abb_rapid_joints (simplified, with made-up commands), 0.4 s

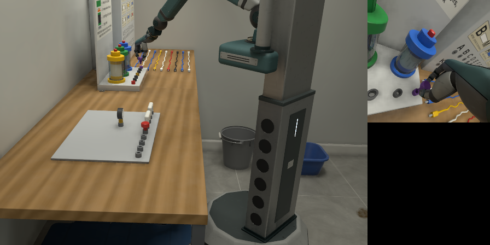R joints -6 57 79 3 -1, 757 93 89, 6 0 -100, 99 12 6, 11, tips 17 30 124, 16 67 125, 7 45 63. Torso joints 727. Base. Camera -828 1379 518, 65 -67 -37, -71 -70 3
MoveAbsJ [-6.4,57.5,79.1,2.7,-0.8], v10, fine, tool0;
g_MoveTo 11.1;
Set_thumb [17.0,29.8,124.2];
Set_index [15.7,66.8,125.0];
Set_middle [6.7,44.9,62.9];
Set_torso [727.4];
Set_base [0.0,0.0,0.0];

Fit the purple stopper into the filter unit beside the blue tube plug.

MoveAbsJ [-6.4,58.1,78.9,2.4,-0.8], v10, fine, tool0;
g_MoveTo 0.0;
Set_thumb [17.8,47.3,118.7];
Set_index [18.0,50.3,120.0];
Set_middle [6.7,44.9,62.8];
